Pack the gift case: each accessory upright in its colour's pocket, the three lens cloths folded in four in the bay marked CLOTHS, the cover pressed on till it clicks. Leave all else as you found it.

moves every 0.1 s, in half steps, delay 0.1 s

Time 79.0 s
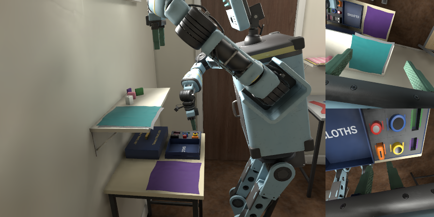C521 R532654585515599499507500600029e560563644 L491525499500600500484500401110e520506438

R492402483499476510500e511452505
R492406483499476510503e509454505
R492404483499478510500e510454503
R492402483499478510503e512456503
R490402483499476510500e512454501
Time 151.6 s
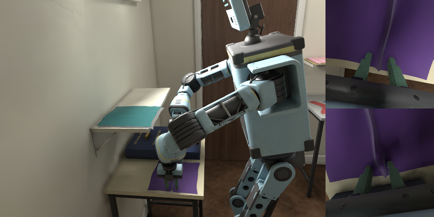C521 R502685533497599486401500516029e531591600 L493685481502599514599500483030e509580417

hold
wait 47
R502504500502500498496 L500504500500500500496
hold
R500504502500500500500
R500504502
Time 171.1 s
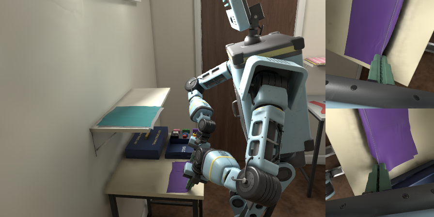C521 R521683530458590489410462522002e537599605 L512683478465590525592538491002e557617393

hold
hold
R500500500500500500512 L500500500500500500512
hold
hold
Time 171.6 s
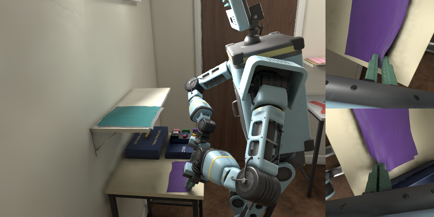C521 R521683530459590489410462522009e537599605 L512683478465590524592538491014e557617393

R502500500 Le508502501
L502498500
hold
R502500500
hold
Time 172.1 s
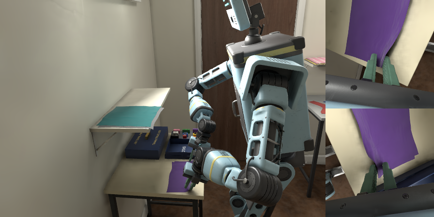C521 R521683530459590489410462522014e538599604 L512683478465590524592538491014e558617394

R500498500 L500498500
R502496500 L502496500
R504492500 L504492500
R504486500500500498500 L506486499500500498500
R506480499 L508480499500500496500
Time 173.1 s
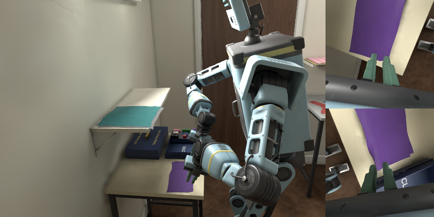C521 R524672529466593487407469521014e535591607 L515672477472593524595531489014e554613391

R496478500497498490500 L496478500499502490500
R496486500 L496486500499502494500
R498492500500500496500 L498492500500500496500
L500498500500500498500
L500500500
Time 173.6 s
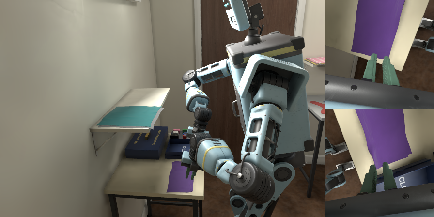C521 R523668529471595486406475521014e534588608 L514669477478595523596525488014e552612392

hold
hold
R498500500500502500500 L500500502498502500500
R496500500502504498500 L502500502498506498500
R492500499502510498500 L502502502496510498500
R488502497500516496503 L504502500494516499503
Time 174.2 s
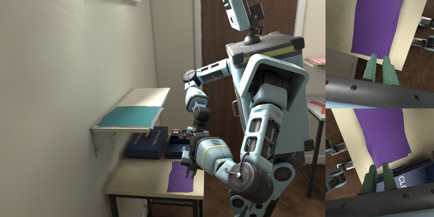C521 R522668529472595488406475524014e534588608 L514669478479595522596524484014e551612392

R486504497499520494500 L506502501492522497500
R482504498501524494500 L506502503490526497500
R480504496501528492500e492504481 L508504503488530497500
R478502496501530492505 L508502503486532497505
R478502496499530494500 L506502503486532497500
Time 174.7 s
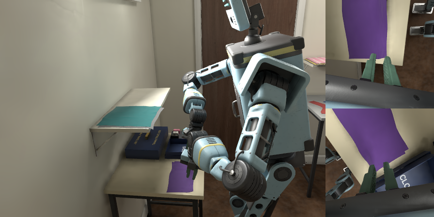C521 R517669529475597494412481544022e533589605 L516670478486597517590520460022e547612394

R480504496499530492500 L506502503488532499500
R478504496499530492500 L506502503488532501500
R478504496499530492504 L506502503486532501504
R479504494497530492500 L506502503486530501500
R477502494497530492500 L506502503486530501500
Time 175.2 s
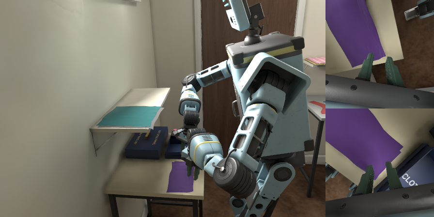C521 R511670527482598499429488570026e532593600 L518670479490599507571512431026e540612400

R478502496497530494500 L506502503486532503500
R480504496497530494505 L504502504488532505505
R479504494495530492500 L504502504488530505500
R477502492495532492500 L504502504488530505500
R477504494495532494500 L504502504488530505500
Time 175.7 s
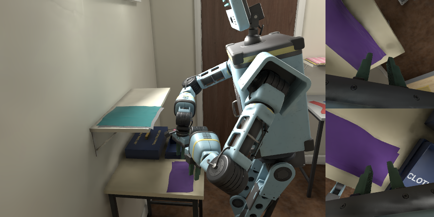C521 R505671526489599500452495588031e532595596 L519671480486599499547505412031e536612404

R479504492495530494505 L505502506489530507505
R479504488495530494500 L501504512491530507500
R480506482497532494505 L500506520493532507505
R483510476500534496500 L499510530496532504500
R485512469500534496504 L498512536498532504504
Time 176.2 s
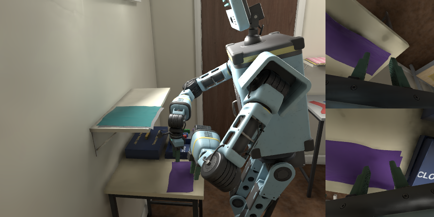C521 R500672522494600499478499597041e532598592 L520672484480598496521500402041e533613408

R484512465499532494500 L498514540498534504500
R486512463499532494504 L496514545500534502504
R488514463500532496500 L495514547500532502500
R488512465500528496500 L496514545500528502500
R491516467500520498500 L496520543500520502500
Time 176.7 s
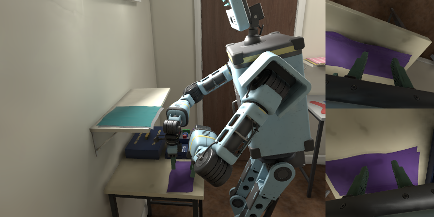C521 R496676512499600500511500599049e532602577 L519676497477597503487500401049e528615419

R493518471500512500500 L494522541500510500500
R496516480 L493518531500504500500
R497510488 L496512519
L499506508
hold
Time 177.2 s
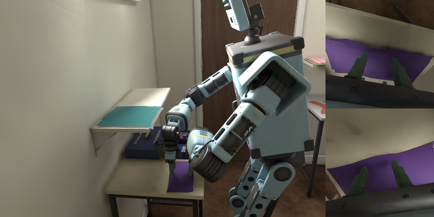C521 R495680507499600500516500599049e533603570 L517680504476597504483499402049e527616425

R500500500
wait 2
R500502500 L500502500
R500506500 L500506500
R500512500 L500512500
R500516500 L498516500
R500518500 L498516500
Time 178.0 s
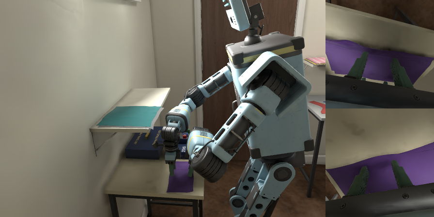C521 R495682507499600500516500599049e534604569 L517682504476597504483500401049e527617425

R500518500 L498514500e510508499
R500514500 L500512500
R500508498 L500508500
R500504500
hold
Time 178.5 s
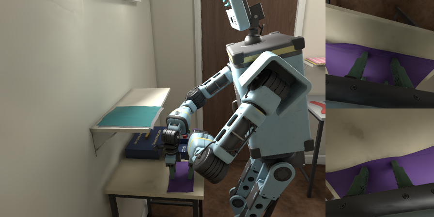C521 R494685507499600500516500599049e534605568 L517685504476597504483500402049e529618426

hold
R500504500500500500496 L500504498500500500496
hold
hold
hold
hold
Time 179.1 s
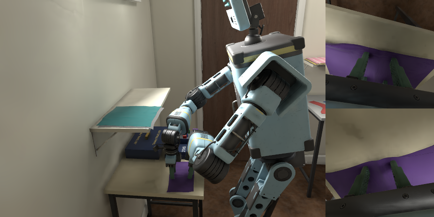C521 R495685507499600501516500599045e534605568 L517685504476597505483500402045e529618425

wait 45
R500502502498500498496 L500504498498500500496
hold
R500504500500500500500 L500504498500500500497
L500504498500500500490
hold
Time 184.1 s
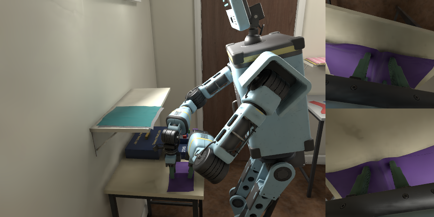C521 R495685507499600500516500599041e534605568 L517685504476597505482500402031e529618425

L500504498498500500510
hold
hold
L500504500
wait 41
R500502500500500500496 L500504500500500498496
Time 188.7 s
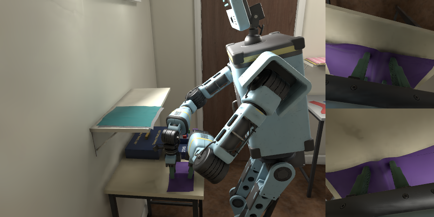C521 R495685507499600501516500599041e534605568 L517685504476597504482500402041e529618425

hold
hold
hold
hold
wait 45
R498504500498500500496 L500504498500498500496
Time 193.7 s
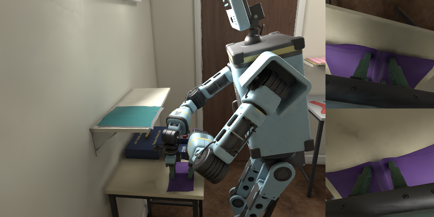C521 R495685507499600501516499599037e534605568 L517685504477597504482500402037e529618425

hold
L500504498498500500497
L500504498498500500490
hold
L500504498500500500509
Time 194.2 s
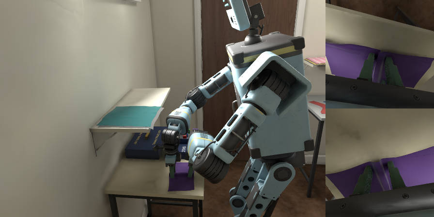C521 R494685507499600500516500599033e534605568 L517685504476597504483500402024e529618425

hold
hold
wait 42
R500504500500500500496 L500504500500500500496
hold
hold
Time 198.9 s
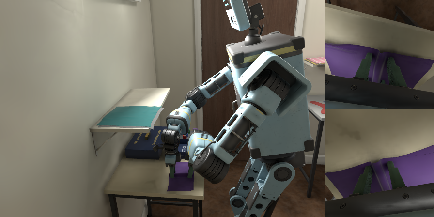C521 R494685507499600500516500599030e534605568 L517685504476597505483500402029e529618425

hold
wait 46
R500502500500500498496 L500504498498500500496
hold
hold
R500504500500500500497
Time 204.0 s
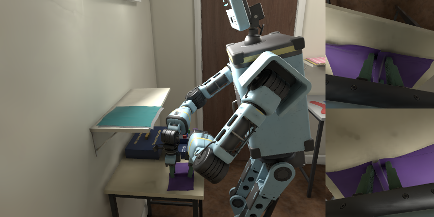C521 R494685507500600500516500599026e534605567 L517685504476597504482500402025e529618425

hold
hold
R500502500498500500497 L500504498500500498496
hold
R500504500500500500500
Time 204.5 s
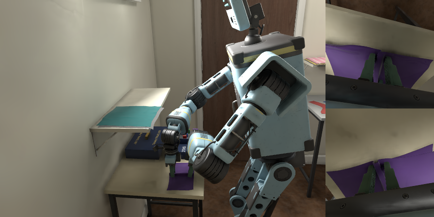C521 R494685507500600500516500599020e534605568 L517685504477597504482500402021e529618425

hold
hold
R500502500500500500496 L500504498500500500496
hold
hold
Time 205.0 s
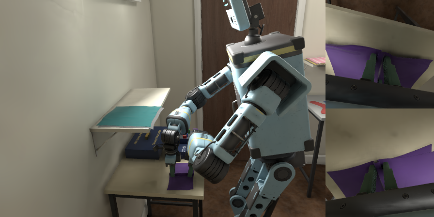C521 R494685507500600500516500599016e534605568 L517685504476597505482500402017e529618425

R500504500500500500496 L502504498498498500496
hold
L500504498500500500500
hold
R500502500500500500497 L500504498500500500497
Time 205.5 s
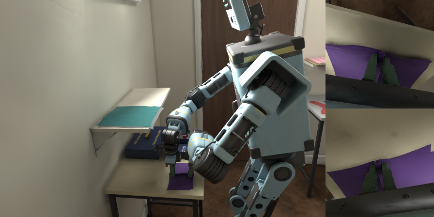C521 R494685507499600500516500599012e534605568 L517685504476597504483500402013e529618425

L500504498498500500506
R500504500500500500497 L500504498498500500506
hold
R500506502 L502504500500500498506
hold
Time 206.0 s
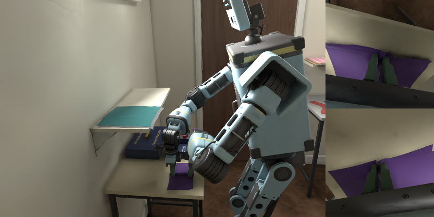C521 R495684506499600500516500599006e534605568 L517685504476597504483500402010e529618425

R500506502500500500497
L502504498500500500500
R498506504 L502504498500500500506
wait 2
R498506504502500500506
hold
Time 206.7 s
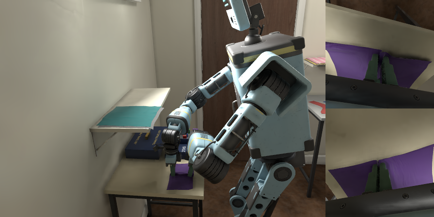C521 R495684506499600500516500599003e534605568 L517685504476597504483500402010e529618425

hold
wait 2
R498504502 L502502500
R498500502 L502498500500500500500
R498492502500500502500 L502490500500500502500
R498484502500500504500 L504484500500500504500
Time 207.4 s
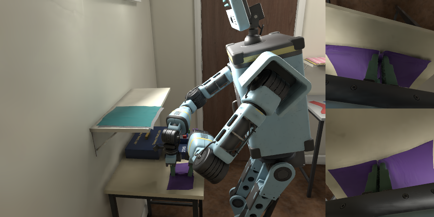C521 R495684507499600500516500599003e534605569 L517684504475597504483500401009e528618425

R500474502501500506500 L504476500500500504500
R500468500501500508500 L504472500500500504500
R500462500503502508500 L504466500503500506500
R502456502505502508500 L504460500505502508500
R502448504507500509500 L506452501505502508500
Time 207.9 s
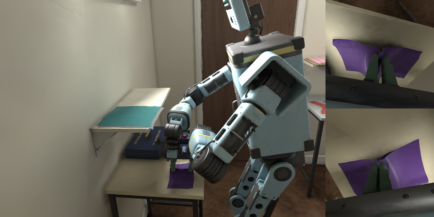C521 R495675507493600502517499599003e532602573 L517675504469595506482501402009e527616423

R503444506509500509500e483466510 L507446505509502507500
R503444508511502507500 L507446507511504507506
R503442510515502507500 L507444509513504505500
R506448516515502507500 L508448517512506503500
R505450526515502507500 L509452527512506503500
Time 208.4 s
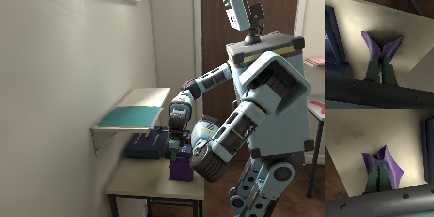C521 R497660509485598513518490598003e528593575 L519660506464592517479510403009e525613421

R506466542515502505500 L510468541512504503500
R507482554512502501500 L509484553510504501500
R506494560510502499500 L510496559508504499500e498518544
R504498562510502499500 L508498561508504499500e501520546
R506500562510502499500 L510502561508504497500
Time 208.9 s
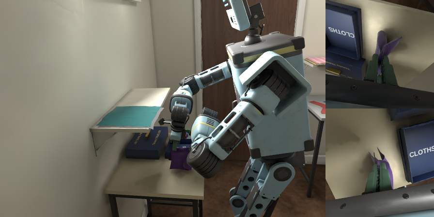C521 R499655523485596523519480596003e527590584 L521655520464589526475518405009e524615431

R506500560508502499500 L510502559508504497500
R506498560508502499500 L510500559508504497500
R506500562508502499500 L510502561508504497500
R506500562508502499500 L510502561508504499500
R506500560508502499500 L510502559508504499500
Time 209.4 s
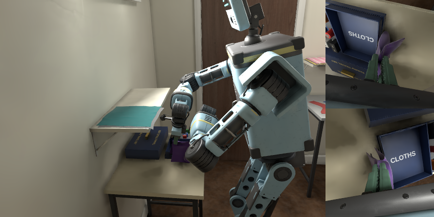C521 R501655539486594530521473594003e529588595 L523655536466588534472525407009e523618443

R506498560510502499500 L510502561508504497500
R506498562508502499500 L510502561508504497500
R504500560506500499500 L510500559e511508547
R504500560504500500500 L508500560504502498500e509504551
R502500560 L508500560e497490555
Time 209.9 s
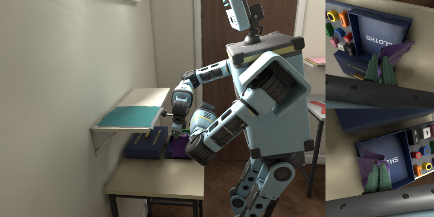C521 R503655556488593536521467592003e533586607 L525655552468586539471530409009e525619456

R502500558502500498500 L508502558e489478555
R502498558 L506502558500502498500e493478555
R502498558 L506500558500502496500e495476555
R501500552500500500500 L507500552500500496500e493474551
R501500546500500498500 L505500546e499480546
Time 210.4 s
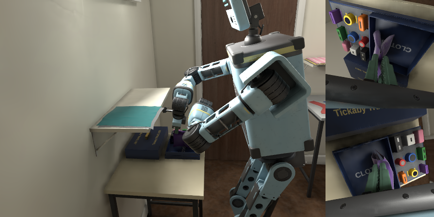C521 R504655570489592537521466592003e538584617 L526655566470587540471531410009e523614468

R500498540 L504502540
R499498534 L503500534
R499500528500500500500 L505500528500502498500
R500500522 L504500522
R497498514 L503502514500500498500
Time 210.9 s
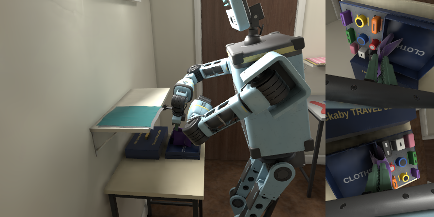C521 R505655579491593536521466592003e542582625 L526655576471587539471531410009e524611478

R497498508 L503502510
hold
hold
hold
hold
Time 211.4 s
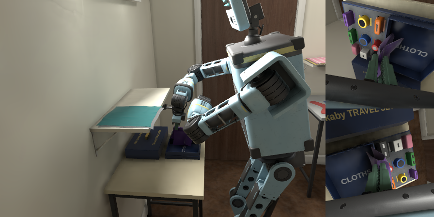C521 R505655581491593536521466592003e544582626 L526655577471587539471531410009e525610480

hold
hold
hold
hold
hold
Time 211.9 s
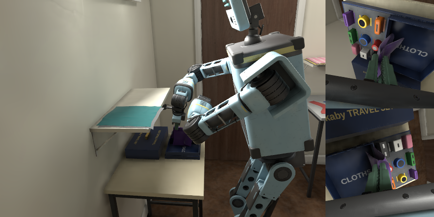C521 R505655581491593536521466592003e544582626 L526655577471587539471531410009e525610480

hold
hold
hold
hold
hold
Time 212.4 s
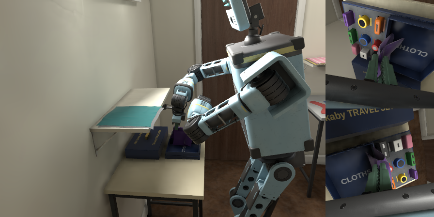C521 R505655581491593536521466592003e544582626 L526655577471587539471531410009e525610480

hold
hold
hold
hold
hold
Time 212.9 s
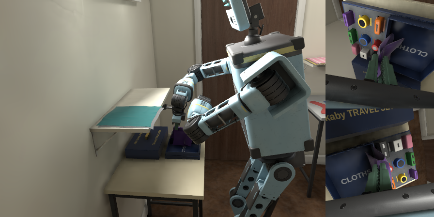C521 R505655581491593536521466592003e544582626 L526655577471587539471531410009e525610480

R498502502 L502502502
R500504504 L504504504
R501506508 L507510507
R503510512 L507514511e501494512
R505516514 L510516515e500488516
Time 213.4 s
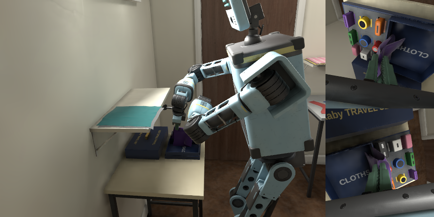C521 R505656582491593536521466592003e545582627 L527657579471587539471531409009e525610482

R507518511 L511518513e501492514
R504514498500500500500 L508518497e498500498
R498510480 L502512480e494504480
R493506471500500500500 L497508470500500498500
R493506469 L497508468
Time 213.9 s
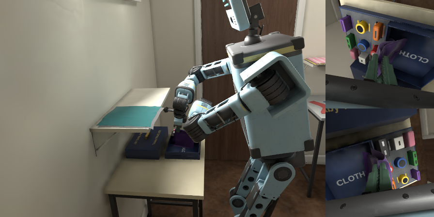C521 R506660580491593536520466592003e544584625 L528660577471587539471531410009e524609480

R495508468500500498500 L499510468
R495508468 L499510470500500498500
R493510471498500500500 L497514470
R493514471498500500500 L497516472500500496500
R493518473e483508476 L497518474
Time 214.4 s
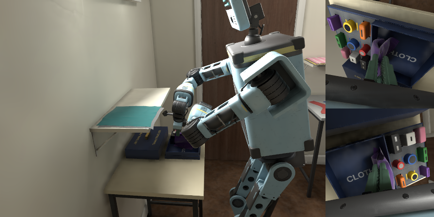C521 R505663572493593536520466592003e540588619 L527664568473588539472532409009e522611472

R495518474498500498500 L499520474498500498500
R496520476 L498522476
R494522479498500498500 L498522478498500498500
R494524479 L498524478
R494522480 L498526478498500498500
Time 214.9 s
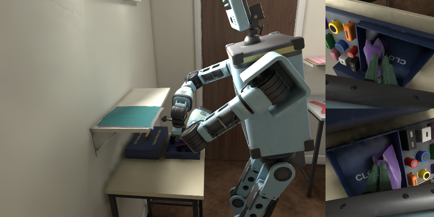C521 R504669566495594534519467593003e538591613 L526669562474589538473531409009e521613466

R496524480498498498500 L498526480498500496500
R496524480 L498524480
R494524479498500498500 L498526478
R494522479 L498524480498500498500
R496522480498500498500 L498524480
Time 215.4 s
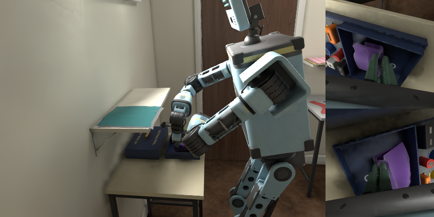C521 R504675561497594533518468593003e537594608 L525675557475590537474530408009e522615462

R496522482 L498524480
R496518484 L498520484500500498500
R497514488500500498500 L499514486
R497510492 L499510490498500498500
R497506494 L501508494
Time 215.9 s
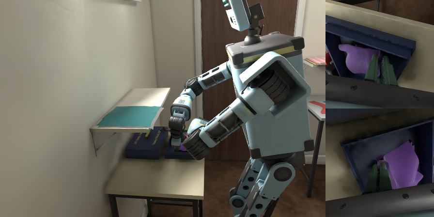C521 R503680556499595532518469593003e536598603 L525680552476590536474529408009e522616458

hold
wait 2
R498496500 L500498500
R498494498498500502500 L500494500
R498486498 L500488498
R498480496498500504500 L502482496500500502500
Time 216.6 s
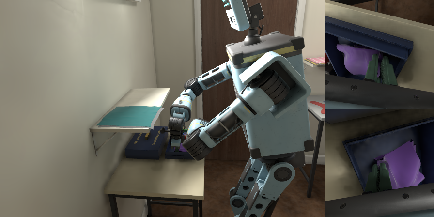C521 R503680555498595531518470594003e536598602 L525680552476591535474529408009e522616458

R497474494 L501474492
R497468492498500504500 L499468490500500502500
R497462486497500506500 L499464486498500504500e493492487
R496458480497498508500 L500460480498500504500
R495456472495498509500 L497458472496500504500
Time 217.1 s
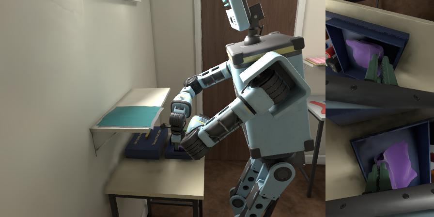C521 R502671553494596529519473594003e535594604 L524672549473590535474528408009e519613454

R494456464493500507500 L496458464497498506500
R492460459493500507500 L496462456495498507500
R491466453493498507500 L495468450494498505500
R493472448491498507500 L495474448494498503500
R493476446490498505500 L495478446494498503500
